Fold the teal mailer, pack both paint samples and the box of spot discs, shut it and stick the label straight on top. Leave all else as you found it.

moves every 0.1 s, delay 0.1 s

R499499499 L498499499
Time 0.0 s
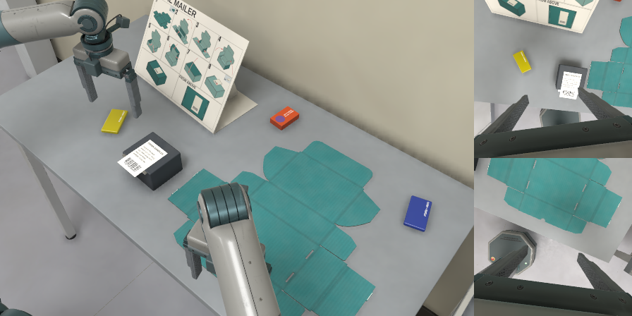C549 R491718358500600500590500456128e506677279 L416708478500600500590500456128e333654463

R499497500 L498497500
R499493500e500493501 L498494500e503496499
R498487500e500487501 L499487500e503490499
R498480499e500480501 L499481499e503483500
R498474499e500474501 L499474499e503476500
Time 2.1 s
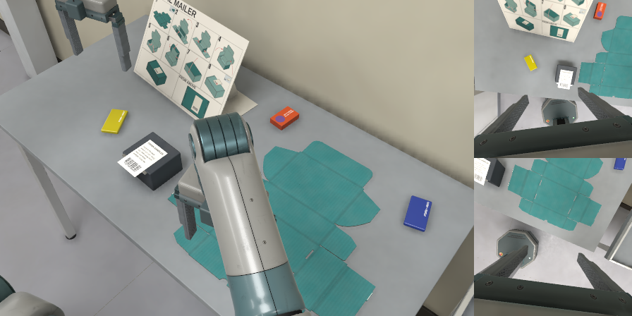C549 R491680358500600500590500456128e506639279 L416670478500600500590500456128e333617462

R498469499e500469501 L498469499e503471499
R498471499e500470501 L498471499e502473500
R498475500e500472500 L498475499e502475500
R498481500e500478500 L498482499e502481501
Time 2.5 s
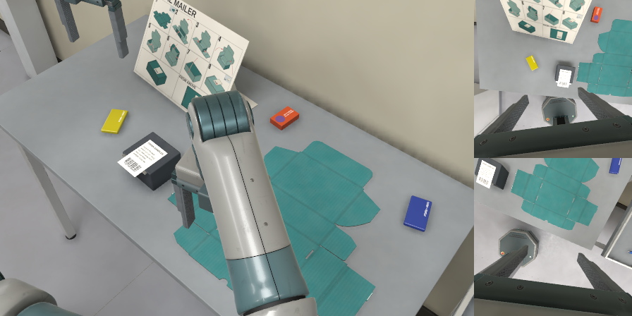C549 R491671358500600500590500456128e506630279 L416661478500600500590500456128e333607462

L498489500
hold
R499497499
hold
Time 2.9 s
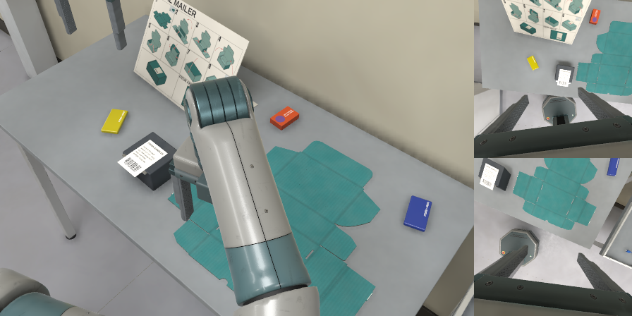C549 R491667358500600500590500456128e506625279 L416656478500600500590500456128e333602463

hold
hold
hold
B500499499
B502494497
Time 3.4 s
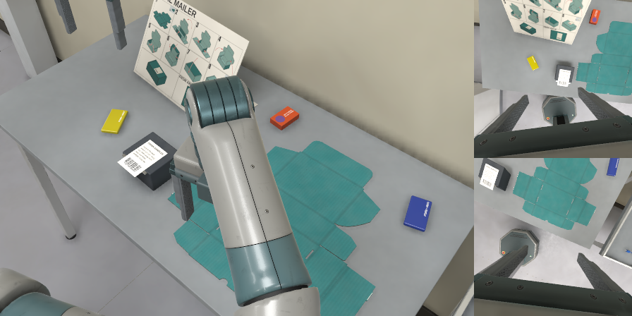C549 R491666358500600500590500456128e506625278 L416656478500600500590500456128e333602463

B504484493
L501499498 B506473487
B508464482
B511456478
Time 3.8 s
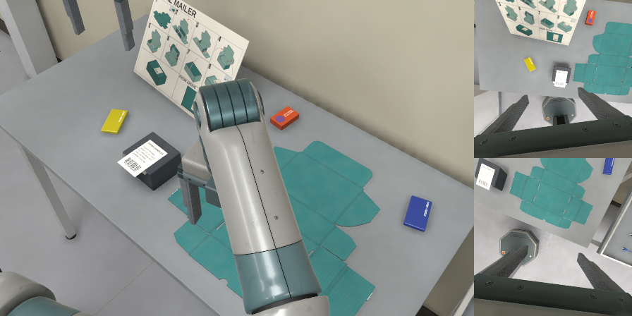C549 R496666354500600500589500454128e511625274 L424656476500600500589499455128e342602461

B512448475
B513443473
B514440471
B514438470
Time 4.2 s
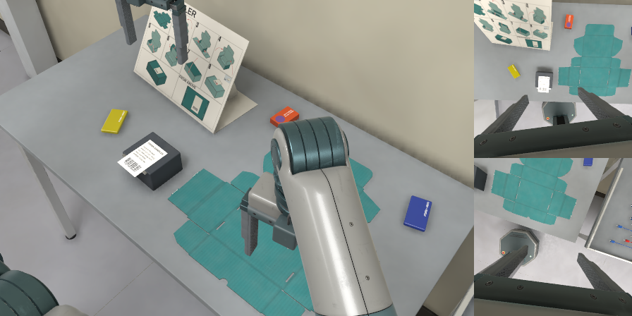C549 R520666338500600500586500448128e527625257 L456656464500600500586500449128e372602456

B513438469
B513440470
B513443472
B512448475
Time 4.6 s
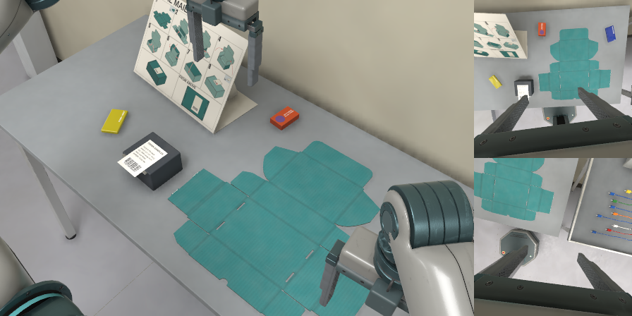C549 R546667316500600500581500441128e546625235 L494656447499600500581500441128e409602447

B510456478
B508465482
B507474487
B504483492
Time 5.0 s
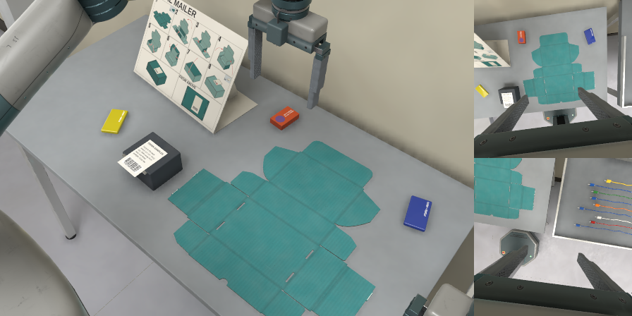C549 R564667298499600500577501436128e559625218 L520656432499600500577501436128e435602438

hold
hold
hold
hold
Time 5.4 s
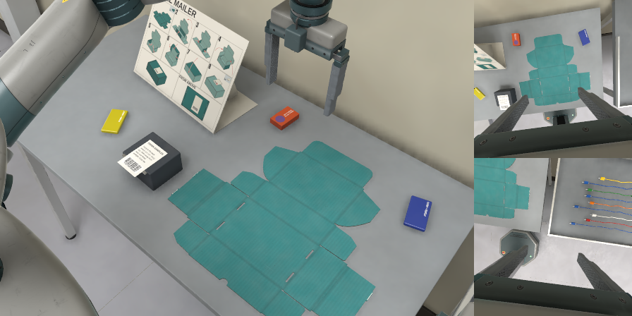C549 R568666294500600500576500435128e561624214 L526656429499600500576500435128e441602436

hold
hold
hold
hold
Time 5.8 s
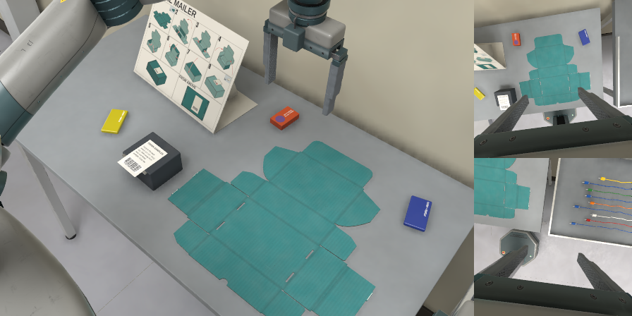C549 R568666294500600500576500435128e561625214 L526656429500600500576500435128e441602436

R497498501
hold
hold
hold
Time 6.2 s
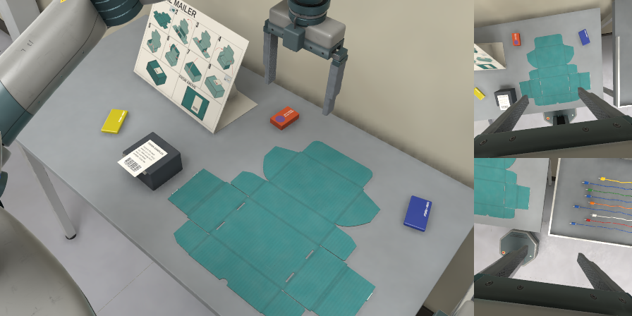C549 R567666294500600500576500435128e561625214 L525656429500600500576500435128e441602436

hold
R497510516 L488515497
R494522533e512481522 L478531495501500499500
R492534550e518470537 L467549493502500498500
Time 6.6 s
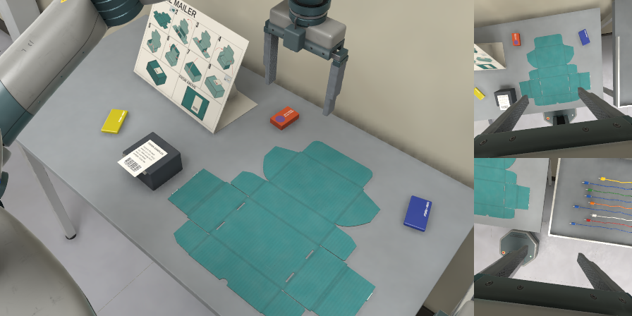C549 R568667295500600500576500435128e561624214 L525657428500600500576500435128e441602436

R491541561500500500497e522467548 L461558493502500498496
R491545566e524466559 L458562491501500498500
R492546567e524470566 L457564489501500498497
R492546566e523477572 L458564488501500498500
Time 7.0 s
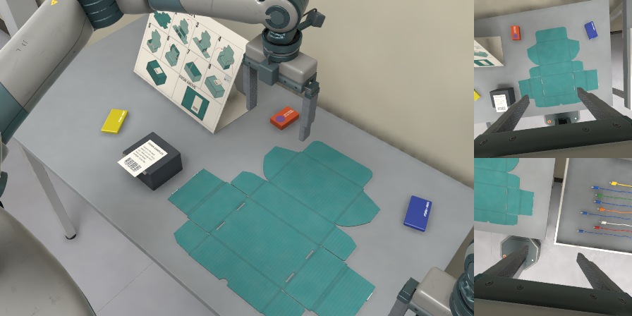C549 R565679312500600499576499435125e568613228 L514674426502600503576501435124e430610445

R491546566502499500496e520481577 L458564488501500498497
R491547567 L457564488501500498500
R490547567 L457564489501500498500
R491547568502500499500e515513581 L457564489502500498500e475534512
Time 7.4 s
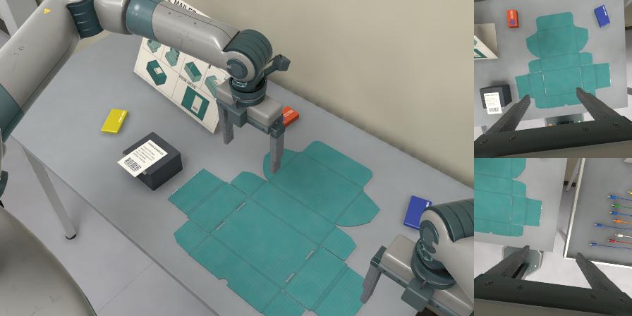C549 R563695333499600499576500435121e574606253 L501696423504600505576500435119e420620452

R491546567502500499496e514533575 L457564489502500498496e477534511
R491546567e511540572 L458564489
R491547567e505538574 L458564488502500498497
R491547567e499533574 L458564488
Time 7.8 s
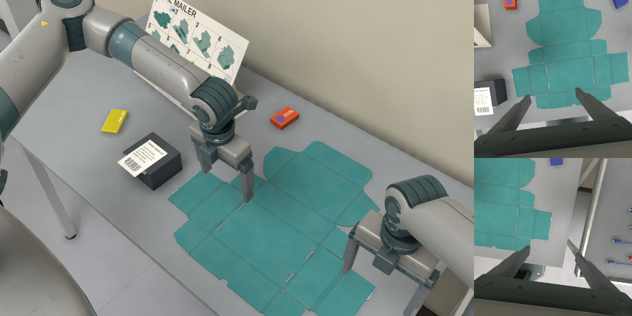C549 R561708353500600499576499435117e578612278 L489714420506600507576500435115e412631456

R491547568502500500496e493531576 L457564489502500498500
R491546567 L459561490
R492546568 L463555491502500498496
R492546567 L474538492
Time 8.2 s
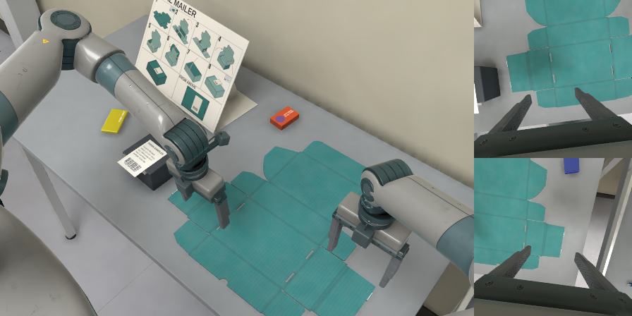C549 R557726377499600499576500435113e577622302 L475738416508599509576500435112e404645458

R492546566501500499495 L486520495
R492543563
R493539557e471538557
R495528541e477526540
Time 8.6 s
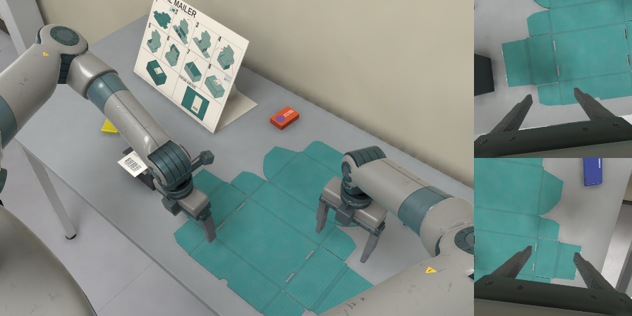C549 R555741398499600499576500435108e569635323 L468748414510599511576499435108e400652457

hold
hold
R500500501
hold
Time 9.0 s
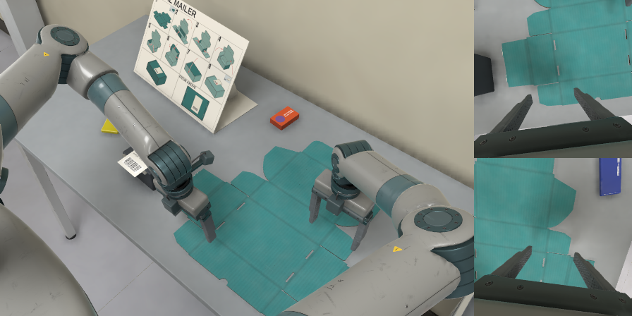C549 R553748408500600500576500435108e564641333 L468748414510599510576499435108e401652458

hold
R501512501 L500513500
R501524502 L501525500
R501533501500499500500 L500533499
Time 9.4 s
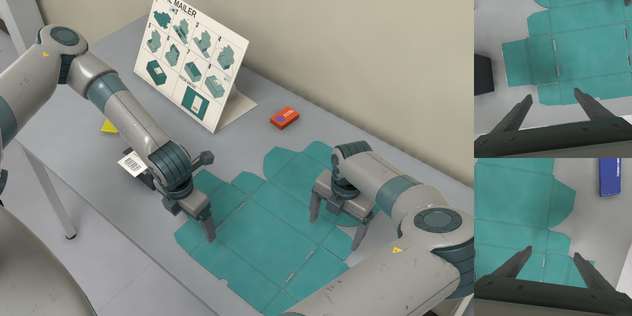C549 R553749409500600500576500435108e564641333 L468748414510599511576499435108e401653457

R501532501 L501532499e505520495
R500525500 L500525499
R500517499 L499518499
R499510499 L499511499
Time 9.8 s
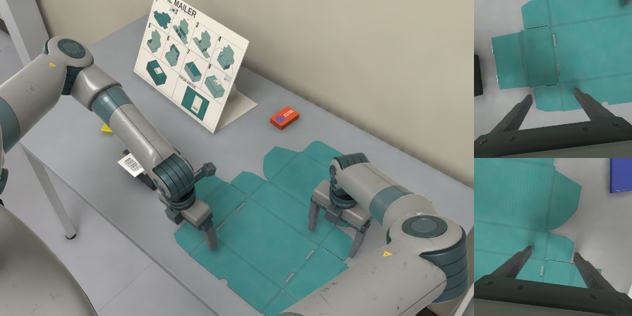C549 R554759409500600500577500436108e562649335 L469759414509599510576500435108e402659456

R499507499 L499507499
R499507499 L499508499
R500507499500500500496 L499508499500500501497
L499508499
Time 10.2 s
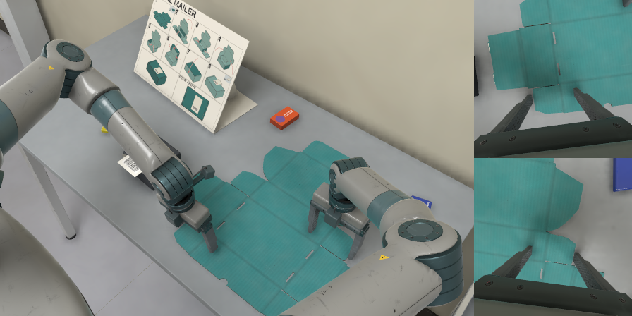C549 R554761409499600501577501436107e561651335 L469761414511599510576498435107e401661456

R500508498499500499493 L498509500501500502495
hold
R499509499499500499492 L498510500501500502492
hold
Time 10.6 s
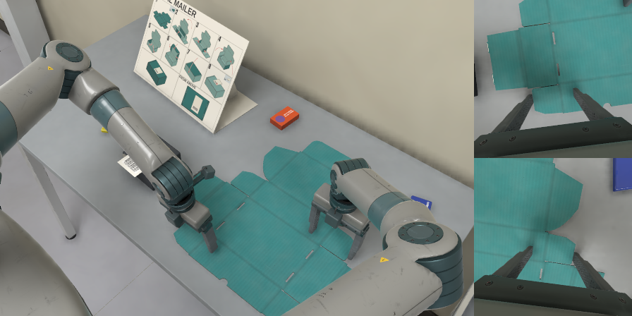C549 R554761409499600501577502436104e561651335 L469761414511599510576498435104e401661456

R498510499499500499490 L498511500501500502488
hold
R497511500498500498490 L499511499502500503486
R496508500494500494500 L500509498506500508500
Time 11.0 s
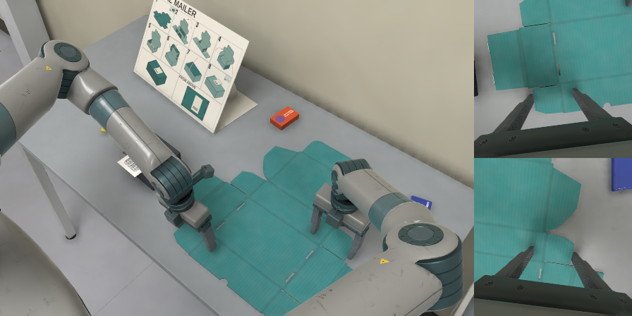C549 R555761409499600502576502436098e561652335 L469761414511599509576497435100e400661456

R495504501488500488489e474495536 L501505497511500514488
R495501501484500483500 L502502497515500519500
R494500502482500480500 L502500496517500521486
R493500503482500480500e456507548 L503500495518500521500e576500470
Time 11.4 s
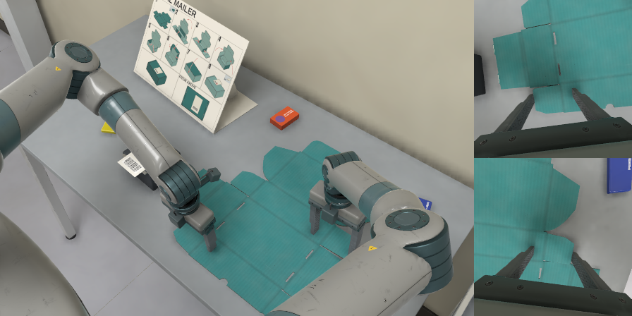C549 R555759409509599494576489436097e557649341 L469759414502599517576510436098e409660454

R492500504483500481486e454517545 L504501494518500520500
R491501505483499481500e451523541 L505501494518500520486
R490502505484499483487e451526537 L506502493516500518484
R493500502489499488500e467519525 L502500496511501513500
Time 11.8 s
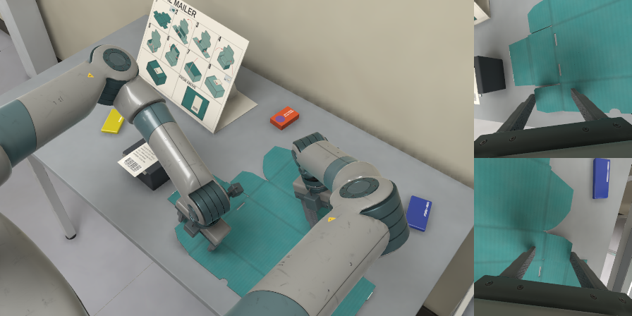C549 R554755410530592475570461440088e544650355 L469755413480591535571539441091e432658446

R495498499495499495518 L499499500505501506513
R498494496502499503500 L496495502497501497500
R500490494508499510523 L495490503492501490521
R499489494513499517500 L496488503487500483500
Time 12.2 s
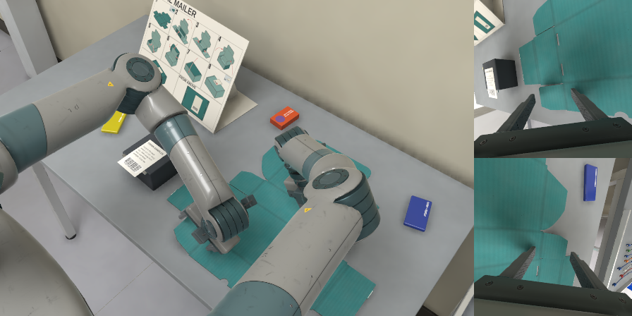C549 R555753410540585467565448445097e537652360 L469753414469585543565552445097e440657441

R504483491516500520505 L495484506484500480505
R503483478515501520500 L495485520484500481500
R502489460511501519500e552487437 L496491537486500484500
R502495444507501519500e549492431 L497497555488500486500
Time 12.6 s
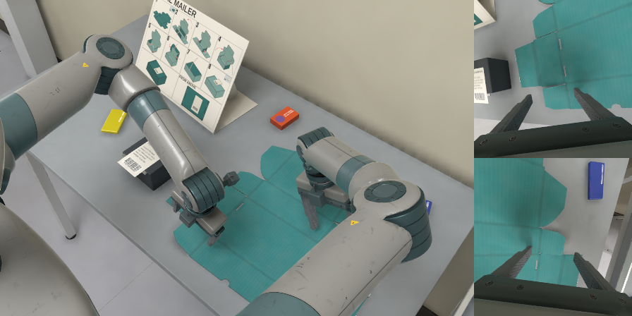C549 R555750408523595481573470439108e554645346 L468749416487595529573529438108e422653452

R503499435505501520507e546498424 L499500565489500487507
R503499434504502520500e540501423 L499500567489500487500
R502499439504502518500 L499499561490500488500
R500498457503501513500 L499498542494499491500
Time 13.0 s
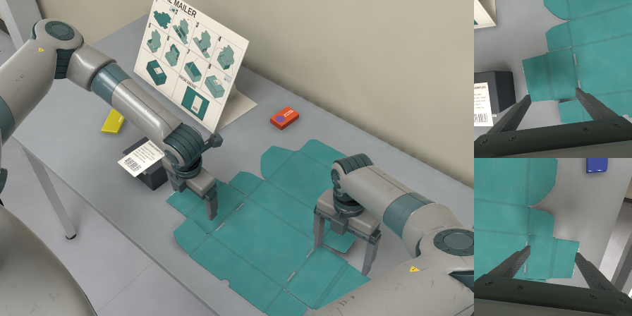C549 R556749389502599487577490437115e570643323 L467749435502599516576509435115e396649459

R500499476 L499499523
hold
L499500502500500499500
L499500500
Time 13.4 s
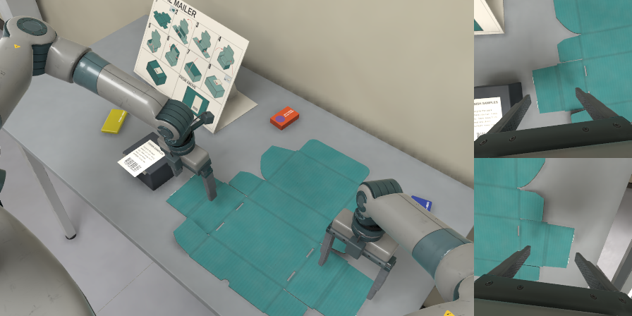C549 R557748378491599490577501436115e575643309 L467748446509599510577500436115e385648459

hold
hold
hold
R499500499
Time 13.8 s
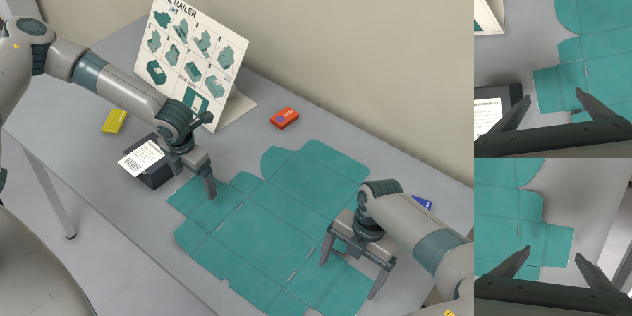C549 R557748378491599490577501436115e575643309 L467749446510599510577499436115e384648459

R499499498 L500499498
hold
R499499498 L499499498
hold
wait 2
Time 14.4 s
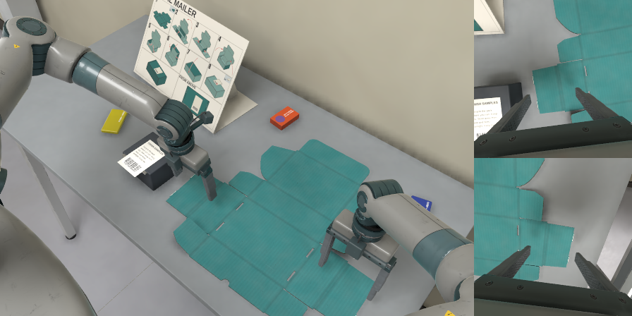C549 R557748378491599490577501436115e575643309 L467748446510599510577499436115e384648459

R501511502500499500500 L498511497500499500500
R502522505500497500500 L496523495500497500500e508513498
R502531505 L496531495
R502531504 L497531497500498500500
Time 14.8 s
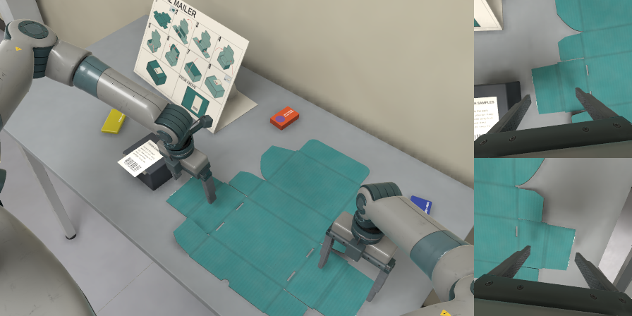C549 R557752379491599489578501437115e575645310 L466753445509599510578499437115e385650459

R501525501 L498524498
R500517500 L499517498
R500510499 L499511499
R500507499 L500507499
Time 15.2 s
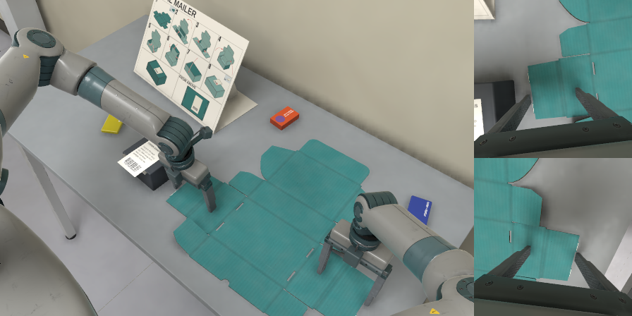C549 R557760380491599489578501438115e573651313 L466760444509599510578499438115e386655459

L499507499
R500507499499500499496 L499507499500500501496
L499508499
R500507499499499499493 L499508500501500502494
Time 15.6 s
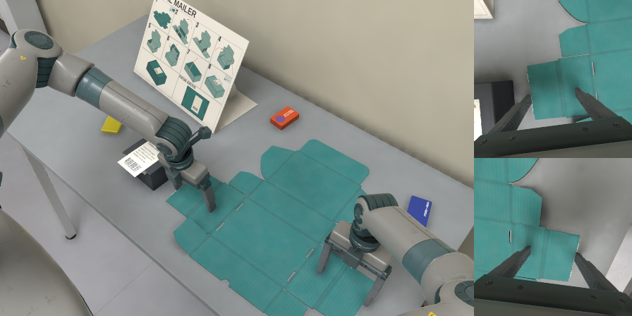C549 R557761380490599491578502438113e573652313 L466761444511599510578498438112e386655458

R500508499 L498509500
R500509499499499499491e497502508 L498509500501499502491
Re497502508 L498510500
R499510500498499499490 L499511499501500502489
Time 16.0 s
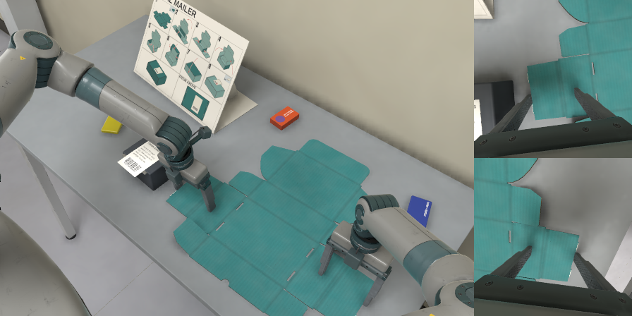C549 R558761379490599491578502438108e573652312 L466761444511599510578498438109e386655458

L499511499
R498510500498499498488 L500511498502500503488
R498507501494499493500 L500508498506500507500
R497503501489499488487 L501504497510500513488
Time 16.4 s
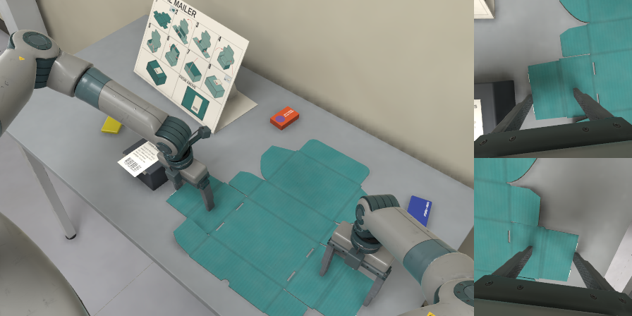C549 R558761379490599491578502438105e573652313 L465761445510599510578498438105e386656458

R496500502485499483500 L502501497514500518500e557496494
R495499503484499481500 L502500496516500520500
R494499504484499481487 L504500495516500520500
R493500505484499482487 L505500494516500520486
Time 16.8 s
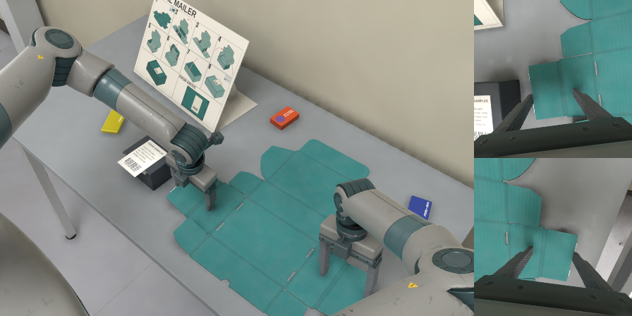C549 R558758380507597477576480439101e569648323 L466758445494597523577520439102e398653458

R491500505484499482500 L506501493515500519500
R490500507484499482488 L507502492515500519487
R489501507485499483500 L508502491514501518500
R489502508486498485489e465522539 L508502491513501517488
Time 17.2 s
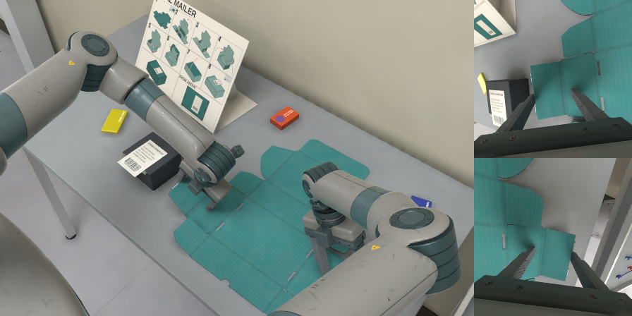C549 R557754380528587460568453444092e560647338 L467754444472588539570546446093e418653453

R493500504491498490500 L504500494509501511500e537505481
R497498500496498497516 L499498498503501505515
R501493497503498505500 L496494501496501496500
R502489496508498512519 L495490502491501489516
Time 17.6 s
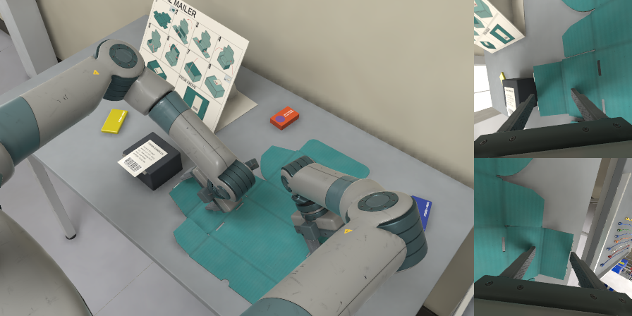C549 R557752380539578451561438450098e551651348 L467752444460578548562562452099e432654446

R501486497514499518500 L495487501486500483500
R499483494517499521508 L498483502483500479508
R483486489521499518500 L515486506482499480500
R458492485523497513500 L538493509481499483500e474495509
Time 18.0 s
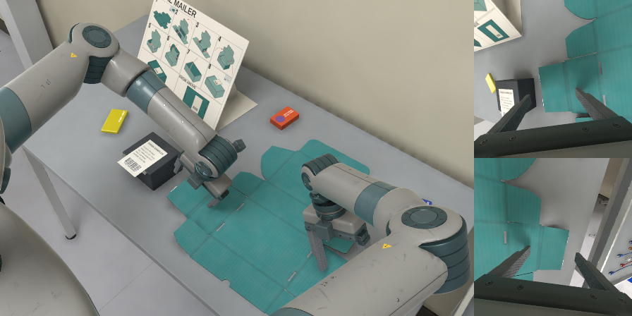C549 R557748380524590464571458444115e561645336 L466748445476590536571542443115e418649453

R436500483526497509500 L561500513480499486500
R425503482528497508493e519504458 L574503516479498487493
R423505481528497508500e515513462 L576504516479498487500
R427503482525497508500e511519468 L570503514481498488500
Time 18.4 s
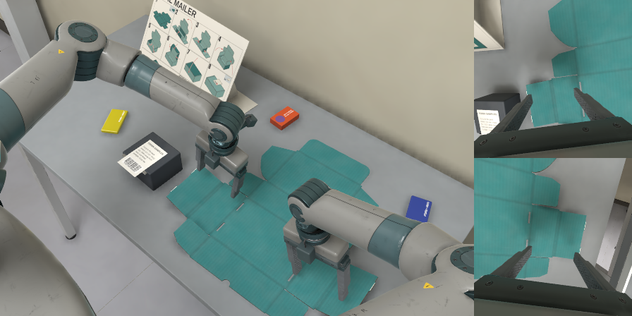C549 R538748374515599492577483438108e571643319 L485748449491599514577516438108e413648455

R447502487517498506500e507517479 L548502509487499491500
R470500493e503510490 L526501504493500494500
hold
R497500499501500501500
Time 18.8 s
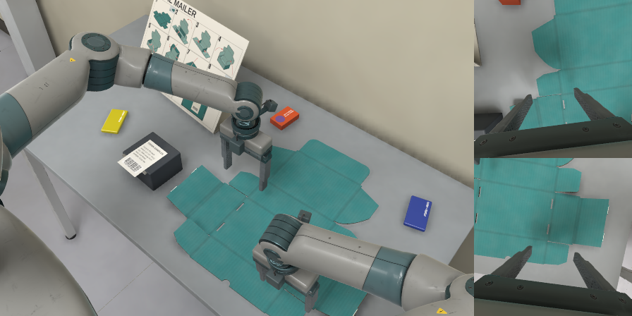C549 R522748370509599511579500438108e574647312 L500749452500600500579500438108e419653452

R499500499 L499500500
hold
hold
hold
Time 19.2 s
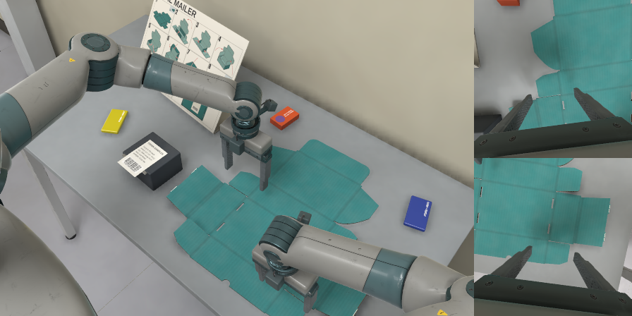C549 R522748370508599511579501438108e574647311 L500749453501600499578499438108e419653452

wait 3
L499499500
hold
hold
R500512499 L499511499
R501523499 L500523499
R501531499 L500531498
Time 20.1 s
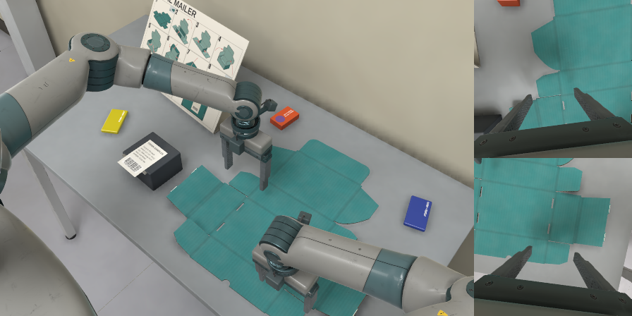C549 R522749370508599511579501438108e574648311 L500749453501600500578499438108e419653452

R501531499 L500531499
R500524499e496515504 L499524499
R499517499 L499517498
R499511500 L499510499
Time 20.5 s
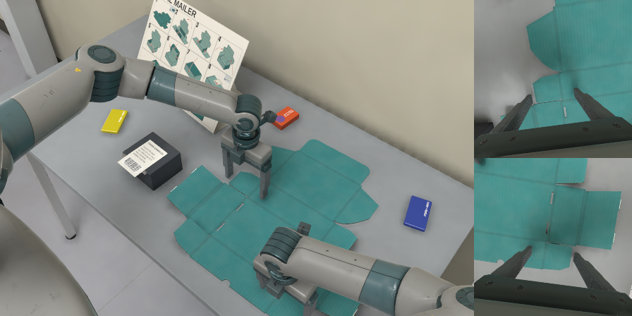C549 R523759370508599511579500438108e573655311 L500759453500600499578499438108e421660451

R499508499 L499507499
L499507499
R499507499499500499497 L499507499500499501497
R499507499
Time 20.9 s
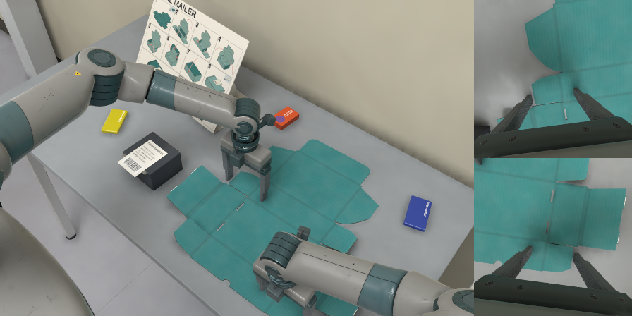C549 R523761370508599512579502438107e573656311 L501761453502600499578498438107e421661450

R500507499498500499494 L498508500501500502495
R500508498
R500509498498500498492 L498509501501500502493
hold
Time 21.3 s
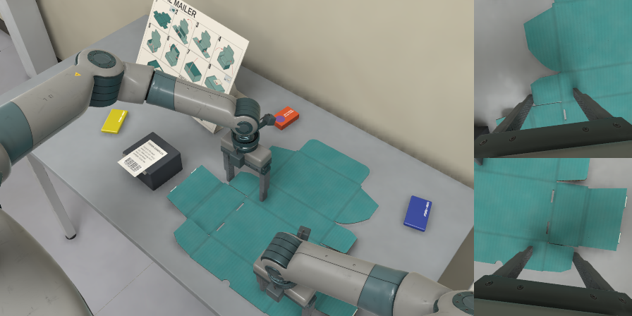C549 R522761370507599513579502438104e573656311 L501761452502600499578498438103e421662450

R500510498498500498489 L498510500501500502490
hold
R499510499497500497487 L499510499502500503489
R498507500493500492500 L499508499506500508500
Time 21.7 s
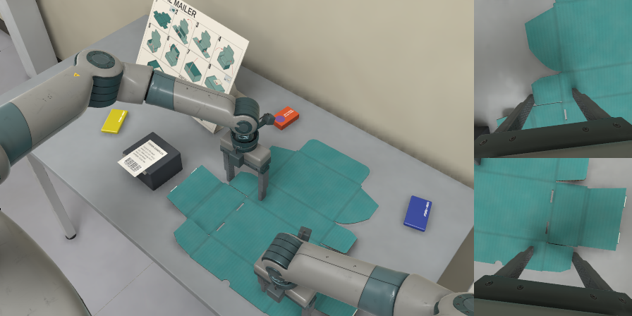C549 R523761370507599513579503438100e573656310 L500761453502600498579497438098e421662450

R498504500489500487487 L500504497511500514491e538494484
R497501501485500482500 L501501497515500519500e550490477
R496499501483500480500 L502500496517500521489
R495499502482500479500 L503499495517500521500
